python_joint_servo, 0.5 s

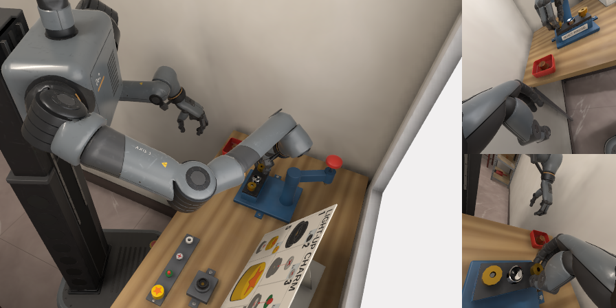R joints 60 25 -60 71 99 -73 -73, 555 30 80, 1 1 -100, -47 88 0, 21, tips 17 28 124, 25 66 125, 6 66 125, -13 41 66. L joints -42 12 -20 141 -7 -67 15, 314 236 44, -10 -1 -99, -99 -5 10, 40, tips 17 -18 123, 26 -75 124, 6 -75 125, -13 -40 67. Torso joints 727. Base. Camera 386 -759 932, 6 70 -71, 100 -2 6
right.servo_j([1.050, 0.442, -1.051, 1.233, 1.729, -1.275, -1.271])
right.gripper.move(0.021)
right.move_thumb(0.017, 0.028, 0.124)
right.move_index(0.025, 0.066, 0.125)
right.move_middle(0.006, 0.066, 0.125)
right.move_ring(-0.013, 0.041, 0.066)
left.servo_j([-0.740, 0.216, -0.344, 2.458, -0.130, -1.177, 0.269])
left.gripper.move(0.040)
left.move_thumb(0.017, -0.018, 0.123)
left.move_index(0.026, -0.075, 0.124)
left.move_middle(0.006, -0.075, 0.125)
left.move_ring(-0.013, -0.040, 0.067)
torso.move(0.727)
base.move(0.000, 0.000, 0.000)

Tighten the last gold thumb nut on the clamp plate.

right.servo_j([0.950, 0.585, -1.084, 1.514, 1.505, -0.993, -0.722])
right.gripper.move(0.003)
right.move_thumb(0.020, 0.056, 0.114)
right.move_index(0.024, 0.052, 0.121)
right.move_middle(0.006, 0.053, 0.119)
right.move_ring(-0.013, 0.041, 0.063)
left.servo_j([-0.740, 0.216, -0.343, 2.458, -0.128, -1.177, 0.268])
left.gripper.move(0.041)
left.move_ring(-0.013, -0.040, 0.066)
